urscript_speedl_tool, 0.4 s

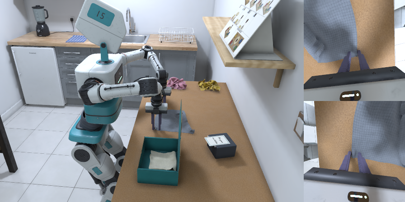R 31 860 1273, 1 100 0, 99 -1 -10, 27. L 70 860 1514, 1 100 1, -98 1 22, 27. Base. Camera 1673, 0 47 88, 100 0 0

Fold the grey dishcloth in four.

speedl(in_tool([-0.001, -0.001, 0.000, -0.01, -0.01, -0.02]), a=5) # right
rq_move(208) # right
speedl(in_tool([-0.001, -0.001, 0.000, 0.00, 0.01, 0.00]), a=5) # left
rq_move(209) # left
set_base([0.000, 0.000, 0.000])
